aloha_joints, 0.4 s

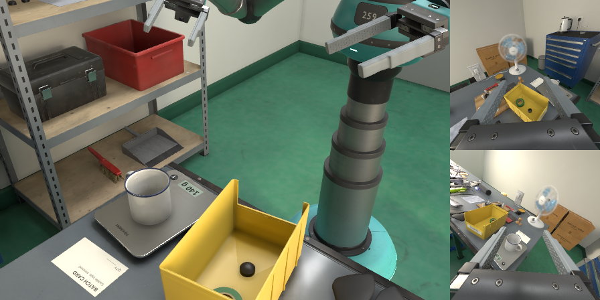R joints -25 48 42 134 -95 49 -33, 392 -277 325, 85 45 -26, 51 -81 28, 80. L joints 26 40 0 143 -124 75 15, 425 121 389, 80 -53 -29, -56 -83 -3, 80. Torso joints 245. Camera 950 348 611, -62 -54 -57, -65 76 -1
[0.447, 0.703, 0.005, 2.493, -2.171, 1.310, 0.255, 1.00, -0.436, 0.843, 0.734, 2.341, -1.651, 0.850, -0.576, 1.00, 0.245]

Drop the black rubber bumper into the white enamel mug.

[0.445, 0.703, 0.006, 2.494, -2.172, 1.309, 0.254, 1.00, -0.041, 1.088, 0.180, 2.468, -2.183, 0.983, 0.176, 1.00, 0.245]
